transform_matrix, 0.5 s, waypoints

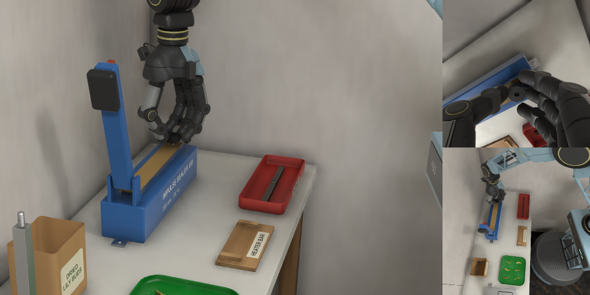R 638 -288 932, 0 0 -100, -70 -71 0, 24, tips 0 -24 176, 30 12 176, 0 24 179, -30 13 176. Base. Camera 430 1016 1428, 8 -92 -37, -99 -10 3
matrix: 0.714 -0.700 0.000 0.638 -0.700 -0.714 0.002 -0.288 -0.001 -0.001 -1.000 0.932; gripper: 0.024; thumb: 0.000 -0.024 0.176; index: 0.030 0.012 0.176; middle: 0.000 0.024 0.179; ring: -0.030 0.013 0.176
base: 0.000 0.000 0.000

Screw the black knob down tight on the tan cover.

matrix: -0.207 -0.978 -0.002 0.636 -0.978 0.207 0.003 -0.289 -0.002 0.003 -1.000 0.931; gripper: 0.009; thumb: 0.000 -0.014 0.172; middle: 0.000 0.010 0.174
